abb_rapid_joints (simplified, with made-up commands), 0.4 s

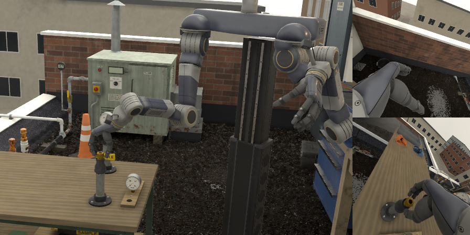R joints -14 23 20 83 -43 -90 69, 500 -324 203, 3 -1 -100, 19 -98 2, 36, tips 14 21 124, 24 72 125, 6 72 125, -10 40 63, -21 39 59. L joints 87 47 -45 127 57 -96 78, 422 345 488, 50 -56 -66, -60 -78 20, 96, tips 15 12 123, 21 -106 124, 4 -106 125, -13 -107 122, -28 -104 102. Torso joints 830. Base. Camera 1568 770 803, -78 -55 -28, -59 81 5
T_ROB_R: MoveAbsJ [-14.4,22.5,20.3,83.0,-43.4,-90.0,68.8], v10, fine, tool0;
T_ROB_R: g_MoveTo 35.6;
T_ROB_R: Set_thumb [14.4,21.4,124.1];
T_ROB_R: Set_index [23.9,71.8,125.3];
T_ROB_R: Set_middle [6.2,72.1,125.2];
T_ROB_R: Set_ring [-9.9,40.1,63.4];
T_ROB_R: Set_little [-21.2,39.2,58.6];
T_ROB_L: MoveAbsJ [86.5,47.3,-45.3,127.1,57.5,-95.9,78.2], v10, fine, tool0;
T_ROB_L: g_MoveTo 96.0;
T_ROB_L: Set_thumb [15.0,12.0,123.1];
T_ROB_L: Set_index [21.1,-105.6,124.2];
T_ROB_L: Set_middle [4.0,-106.2,125.3];
T_ROB_L: Set_ring [-12.6,-106.9,121.5];
T_ROB_L: Set_little [-28.2,-104.4,102.2];
Set_torso [829.8];
Set_base [0.0,0.0,0.0];

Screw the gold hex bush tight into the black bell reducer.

T_ROB_R: MoveAbsJ [-2.1,11.1,18.0,96.4,-11.4,-70.1,14.0], v150, fine, tool0;
T_ROB_R: g_MoveTo 35.4;
T_ROB_R: Set_thumb [14.5,22.1,124.2];
T_ROB_R: Set_index [23.8,71.9,125.3];
T_ROB_R: Set_ring [-9.9,40.0,65.9];
T_ROB_R: Set_little [-20.9,39.2,58.9];
T_ROB_L: MoveAbsJ [86.5,47.2,-45.5,127.0,57.2,-95.7,78.2], v10, fine, tool0;
Set_base [-0.1,0.0,0.0];
